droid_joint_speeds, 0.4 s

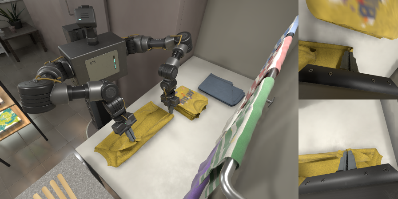R joints 116 22 -109 111 -66 -9 -12, 584 -129 945, 47 10 -88, 17 -98 -2, 3. L joints 110 26 -114 109 -70 -2 89, 553 204 868, 24 3 -97, 96 14 25, 2. Torso joints 623. Base. Camera 929 -361 1649, -50 48 -72, 66 75 4

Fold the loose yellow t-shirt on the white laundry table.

[0.01, -0.03, -0.02, 0.49, -0.17, -0.33, 0.74, 1.00, 0.00, 0.00, 0.00, 0.22, -0.02, -0.20, 0.20, 1.00, 0.000, 0.000, 0.000, 0.000]
